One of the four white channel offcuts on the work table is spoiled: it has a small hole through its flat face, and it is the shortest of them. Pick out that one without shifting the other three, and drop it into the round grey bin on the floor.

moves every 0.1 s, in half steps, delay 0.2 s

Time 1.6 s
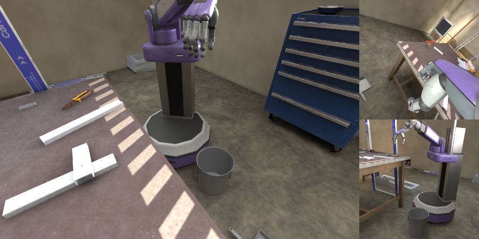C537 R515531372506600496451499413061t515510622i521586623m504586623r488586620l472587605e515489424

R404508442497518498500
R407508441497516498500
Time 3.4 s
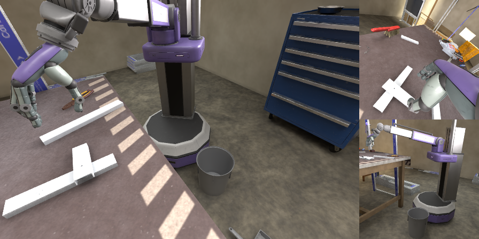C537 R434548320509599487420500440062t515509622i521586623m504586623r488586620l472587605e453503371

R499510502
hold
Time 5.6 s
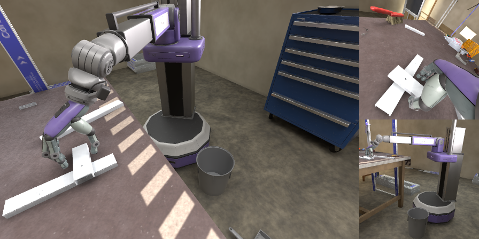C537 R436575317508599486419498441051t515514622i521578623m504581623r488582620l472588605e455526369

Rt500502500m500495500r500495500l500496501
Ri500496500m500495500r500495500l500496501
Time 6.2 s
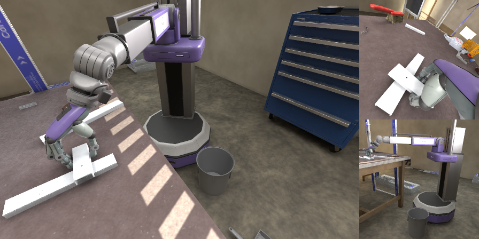C537 R436577317508599486419498441038t516518622i521570623m504571623r488572620l472582606e455527369

Rt500500499i500501500m500495500r500495500l500498501
Rt501509498i500496499m500498499r500495500l500495501
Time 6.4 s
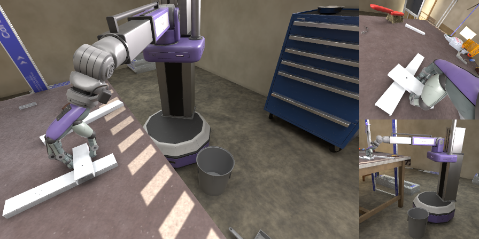C537 R436577317508599486419498441034t515519622i521569623m504568623r488569620l472582606e455527369

Rt502519495i500492498m500497498r500497500l501491501
R501496503t502527492i499488497m500496498r500497499l501490501
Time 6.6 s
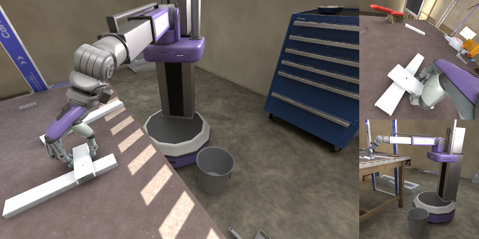C537 R436577317508599486419498441033t515519623i521568623m504567623r488566620l472582606e455527369

R501490503t501525493i499488497m500495498r500496499l500490501
R499480502i499486497m500493498l500490500
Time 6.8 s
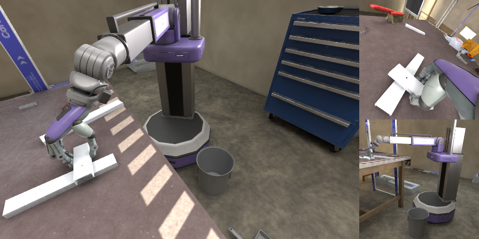C537 R436577317508599486419498441031t516521622i521568623m504567623r488565620l472575607e455527369

R499464502t500523493l500493500
R499452502r501495499
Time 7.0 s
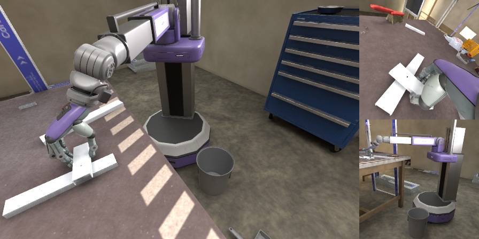C537 R436576317508599486419498441031t516522622i521568623m504567623r487565620l472569608e455526369

R498444503
R498440503
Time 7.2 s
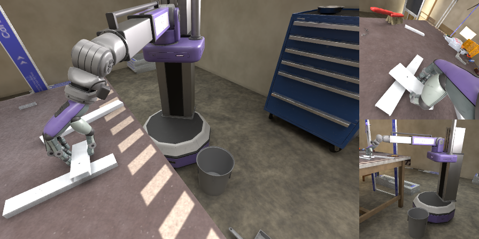C537 R436573317508599486419498441031t516522622i520568623m504567623r487565620l472565608e455524369

R499446502
R499458502
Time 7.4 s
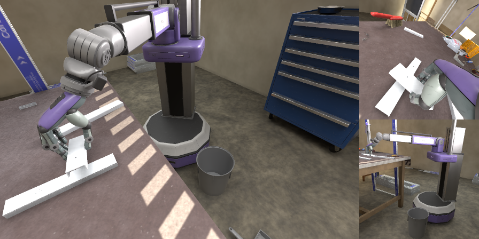C537 R436566317508599486419498441031t516522622i520568623m504567623r488565620l472564608e455517369

R499476502
hold
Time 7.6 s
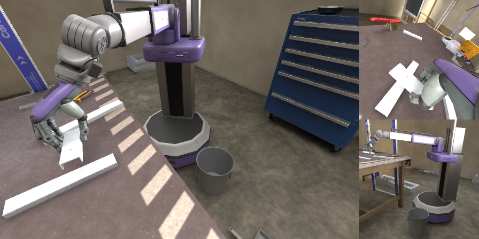C537 R436562317508599486419498441031t516522622i520568623m504567623r488565620l472564608e455515369

R501496503
hold
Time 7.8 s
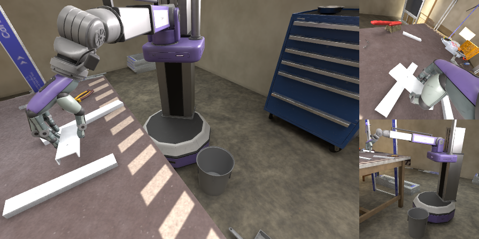C537 R436559317508599486419498441031t516522622i520568623m504567623r488565620l472564608e455512369

Rt499523493
R511498512501496498500
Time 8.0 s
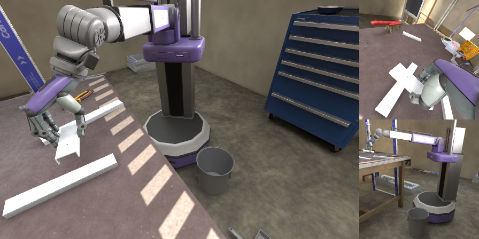C537 R436559317508599486419498441031t516522622i520568623m504567623r488565620l472564608e455512369

R535498531503490499500
R559496552504482501500
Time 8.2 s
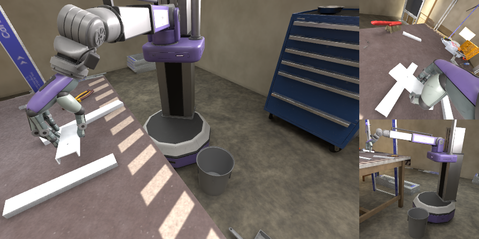C537 R436559317508599486419498441031t516522622i520568623m504567623r488565620l472564608e455512369

R576496566506476499500
R584498572508474498500
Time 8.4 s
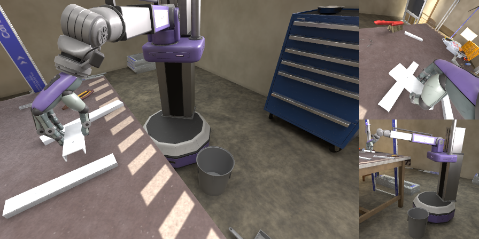C537 R439559320509599487421499438031t516522622i520568623m504567623r488565620l472564608e457512371

R587500574508470498500
R592500575511466498500
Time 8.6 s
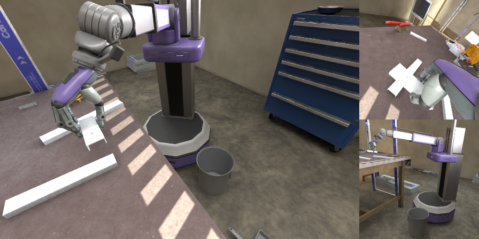C537 R447559326510599490427500432031t516522622i520568623m504567623r488565620l472564608e462512378

R589502576511464498500
R587504574511464498500
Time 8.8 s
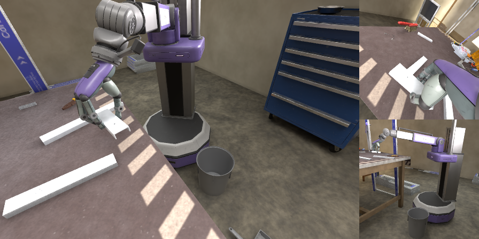C537 R456559334511599494434502425031t516522622i520568623m504567623r488565620l472564608e468511386

R587506574511462498500t498523493r500494498
R584508572511462498500
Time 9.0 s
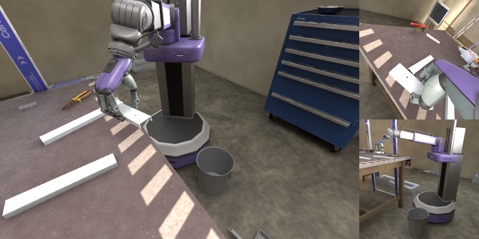C537 R466559342511599499444505417031t516522622i520568623m504567623r488565620l472564608e473511393

R581512570511462498500
R580514567512462496500
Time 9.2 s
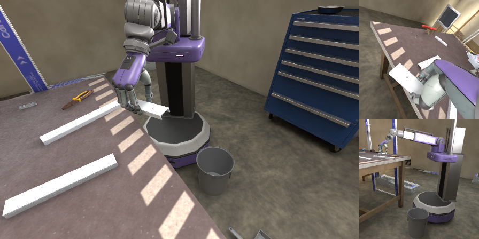C537 R475560349511599504455509411031t516522622i520568623m504567623r488565620l472564608e477511399

R577516565512462496500
R577520565512462496500
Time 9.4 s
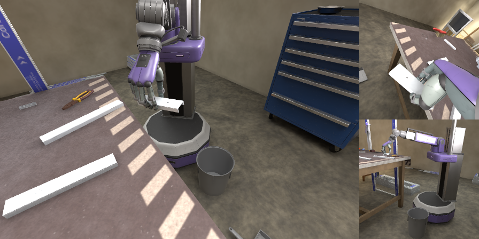C537 R485562359510599510471513405031t515521622i520567623m504567623r487565620l472564608e484512407

R575524564511462498500
R573528563511462498500
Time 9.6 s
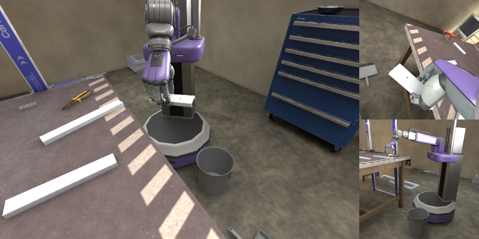C537 R492563364510598514480516403031t515521622i520567623m504567623r487565620l472564608e486512409

R571532563511462498500
R569536562511462498500
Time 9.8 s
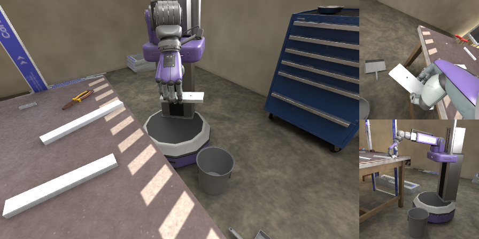C537 R499566370508598519493519402031t515521622i520567623m504567623r487565620l472564608e490514413

R567538561511462498500
R569544559512462496500
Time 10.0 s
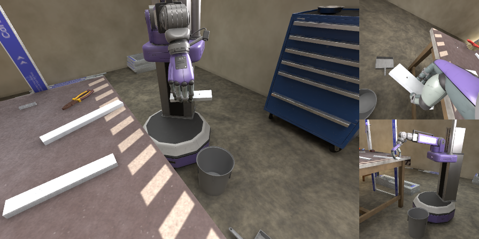C537 R507569377505597523507523403031t515521622i520567623m504567623r487565620l472564608e494516417

R564548559512462496500
R562554557513462499500
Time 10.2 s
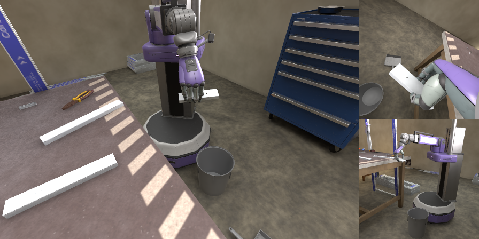C537 R514573383502596527520527406031t515521622i520567623m504567623r487565620l472564608e498519419

R561560556511462498500
R561568556511462498500
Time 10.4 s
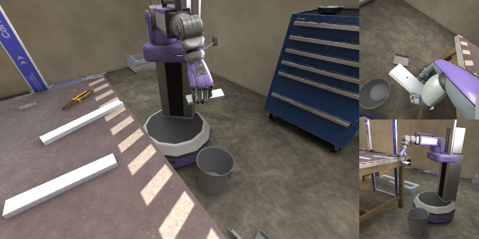C537 R521578389499595531532530410031t515521622i520567623m504567623r487565620l472564608e502523421

R556574556511462498500
R553580551511462498500
